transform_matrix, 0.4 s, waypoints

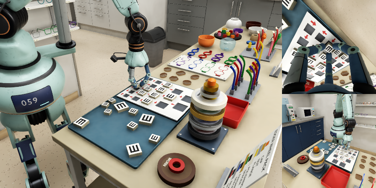R 225 384 39, 0 -1 -100, -51 86 -1, 22, tips 0 -19 146, 17 10 146, -16 9 146. Base. Camera 905 -59 485, -70 48 -52, 57 82 -2
matrix: -0.863 -0.505 -0.004 0.225 -0.505 0.863 -0.009 0.384 0.008 -0.005 -1.000 0.039; gripper: 0.022; thumb: 0.000 -0.019 0.146; index: 0.017 0.010 0.146; middle: -0.016 0.009 0.146
base: 0.000 0.000 0.000

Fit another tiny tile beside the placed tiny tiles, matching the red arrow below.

matrix: -0.863 -0.505 -0.005 0.225 -0.505 0.863 -0.007 0.384 0.008 -0.003 -1.000 0.036; gripper: 0.007; thumb: 0.000 -0.015 0.144; index: 0.011 0.007 0.143; middle: -0.010 0.006 0.143
